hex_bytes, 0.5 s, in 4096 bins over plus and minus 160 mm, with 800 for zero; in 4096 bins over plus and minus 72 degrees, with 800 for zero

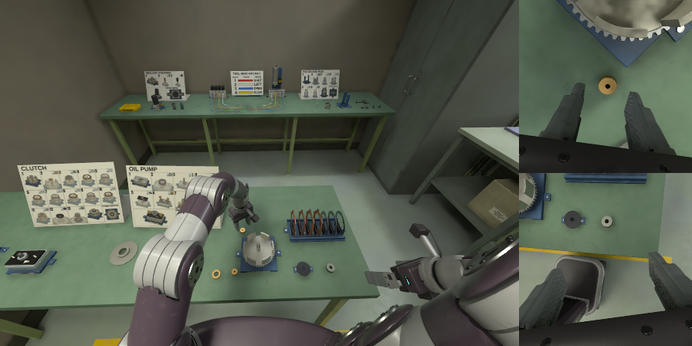R 334 531 211, -17 90 40, 96 5 28, 94. L -78 756 508, 0 100 -1, -83 0 -56, 47. Base. Camera 1666, 0 66 75, 100 0 0

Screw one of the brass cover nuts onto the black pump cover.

80380380380080080000081382C9B58008008009C0800800800
